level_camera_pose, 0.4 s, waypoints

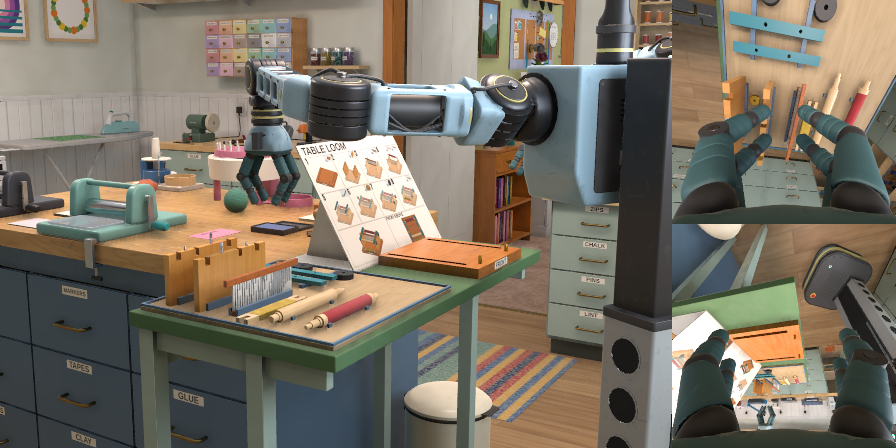R 492 245 2011, -34 88 -34, 71 0 -71, 112, tips 19 -66 131, 19 66 131, -19 66 131, -19 -66 131. L -125 238 1558, 1 100 1, 91 -1 -41, 27, tips 19 22 131, 19 -22 131, -19 -22 131, -19 22 131. Base. Camera 435, 0 18 98, 100 0 0
R623561753466588466571500429112t500500500i500500500m500500500r500500500 L469560639501600501591499459027t500500500i500500500m500500500r500500500 B500500500

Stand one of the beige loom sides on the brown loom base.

L451571627500600500584500446027t500499500
